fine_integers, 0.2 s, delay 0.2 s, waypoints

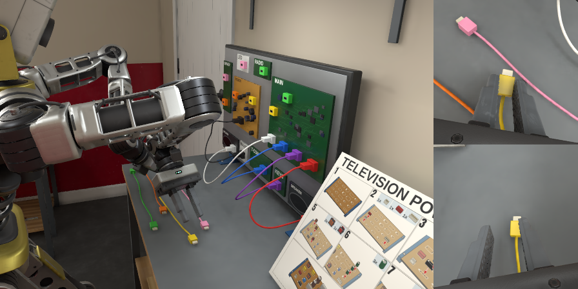R 373 -205 62, 6 -70 -71, -100 -9 0, 30. L 427 89 46, 67 23 -71, 33 -95 0, 17. Base. Camera 21 -874 524, 50 79 -35, 85 -53 1
37278,-20501,6168,18486,-16892,7661,2991,42693,8863,4569,-27494,-4612,-11422,1679,0,0,0

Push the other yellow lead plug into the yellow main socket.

36394,-19897,4226,18500,-16929,7638,2991,42385,8549,4822,-28495,-2045,-11765,0,0,-8,-3
